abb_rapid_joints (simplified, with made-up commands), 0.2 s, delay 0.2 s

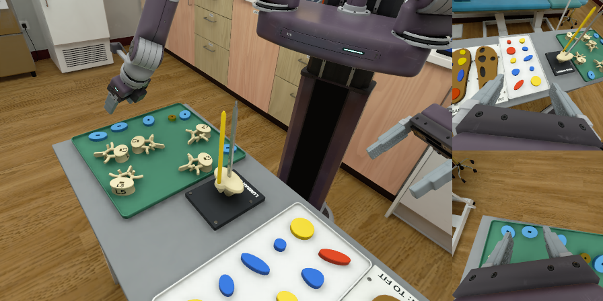R joints 18 40 59 55 -74 36 -44, 445 -444 105, 1 -60 -80, -100 -4 1, 62. L joints 37 2 73 93 95 47 12, 401 243 217, 60 -46 -66, -63 -77 -5, 94. Torso joints 812. Base. Camera 875 191 532, -66 -41 -63, -57 82 6
T_ROB_R: MoveAbsJ [17.7,40.5,59.4,55.0,-73.9,36.1,-44.2], v10, fine, tool0;
T_ROB_R: g_MoveTo 62.0;
T_ROB_L: MoveAbsJ [37.2,2.3,72.7,93.3,95.5,46.9,11.7], v10, fine, tool0;
T_ROB_L: g_MoveTo 94.0;
Set_torso [812.1];
Set_base [0.0,0.0,0.0];

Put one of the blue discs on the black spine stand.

T_ROB_R: MoveAbsJ [15.4,60.4,51.3,40.1,-70.3,53.1,-36.6], v400, fine, tool0;
T_ROB_L: MoveAbsJ [37.3,2.2,72.8,93.4,95.4,47.0,11.6], v10, fine, tool0;
Set_base [0.0,-0.1,0.0];
